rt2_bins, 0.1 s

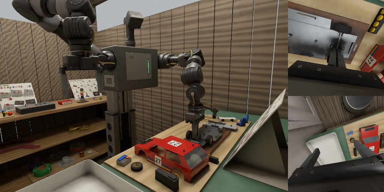R 394 -486 1146, 0 0 -100, 0 100 0, 110. L 558 -31 895, 1 0 -100, 11 -99 0, 3. Base. Camera 960 -720 1215, -73 66 -16, 68 74 -3

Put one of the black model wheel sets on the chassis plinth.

0 128 128 128 128 128 128 0 128 128 126 128 128 128 255 128 128 128
